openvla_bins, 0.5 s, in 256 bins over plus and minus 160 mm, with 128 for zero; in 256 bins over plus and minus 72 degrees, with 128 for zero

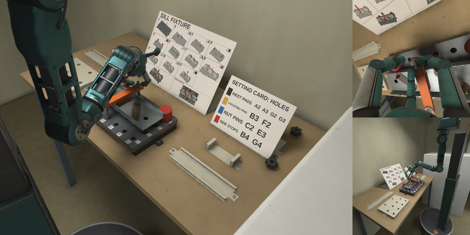R -145 -142 1131, 3 42 91, -9 91 -41, 30, tips 0 -24 152, 20 12 152, -20 12 152. Base. Camera 776, 1 -76 -66

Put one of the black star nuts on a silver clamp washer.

128 126 127 128 128 128 63 128 128 128 128 128 128 128 128 128 128 128 128
